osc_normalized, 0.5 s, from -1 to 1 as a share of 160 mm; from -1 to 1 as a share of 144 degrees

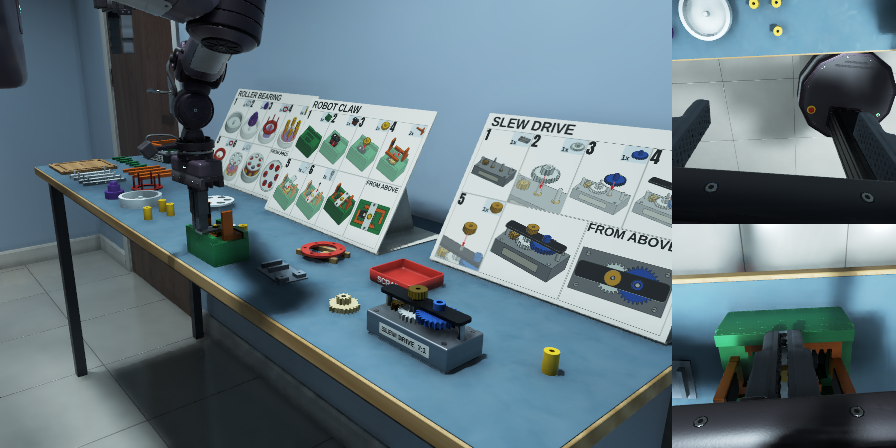R 394 65 72, 0 0 -100, -17 98 0, 5. L 348 376 383, 0 0 -100, 0 -100 0, 110. Base. Camera 82 -943 375, 49 82 -29, 86 -51 0

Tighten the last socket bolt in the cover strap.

[-0.001, -0.002, 0.000, 0.000, 0.000, -0.009, 0.69, 0.000, 0.000, 0.000, 0.000, 0.000, 0.000, -1.00, 0.000, 0.000, 0.000]
